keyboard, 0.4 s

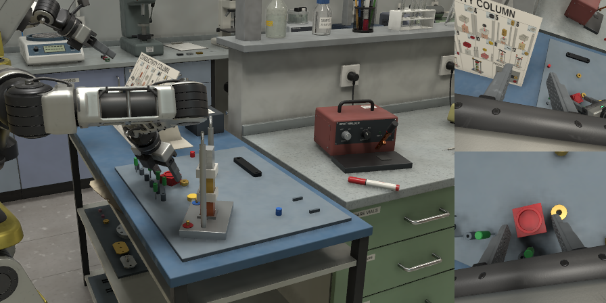R -168 566 1362, 29 85 44, 83 0 -56, 65. L -359 263 1582, 68 62 40, 51 0 -86, 54. Base. Camera 607, 0 34 94, 100 0 0

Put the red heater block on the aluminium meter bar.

R> f1 w1
